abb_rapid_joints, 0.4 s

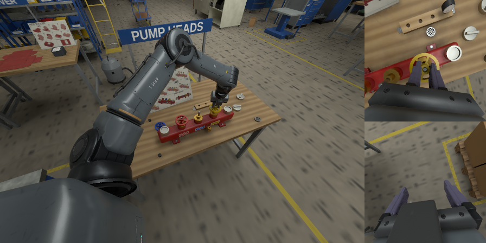R joints -29 18 -14 131 6 -71 17, 348 -219 848, 48 0 -88, 0 -100 0, 94. L joints -58 135 15 75 -47 17 5, 547 599 1003, 11 28 -95, 92 -38 0, 23. Torso joints 467. Base. Head 75 52. Camera 180 73 1594, 16 60 -78, 96 -26 0
T_ROB_R: MoveAbsJ [-28.9,18.1,-13.8,130.7,6.2,-71.5,16.6], vmax, fine, tool0;
T_ROB_R: g_MoveTo 94.0;
T_ROB_L: MoveAbsJ [-57.6,135.4,15.2,74.7,-46.9,16.7,5.4], vmax, fine, tool0;
T_ROB_L: g_MoveTo 22.7;
Set_torso [467.3];
Set_base [0.0,0.0,0.0];
Set_head [74.8,51.6];

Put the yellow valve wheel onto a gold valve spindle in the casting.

T_ROB_R: MoveAbsJ [-28.9,18.0,-13.7,130.7,6.2,-71.4,16.6], vmax, fine, tool0;
T_ROB_L: MoveAbsJ [-59.9,135.4,15.7,74.1,-45.4,15.8,6.1], vmax, fine, tool0;
T_ROB_L: g_MoveTo 11.3;
Set_base [0.1,0.0,0.0];
Set_head [74.7,51.6];
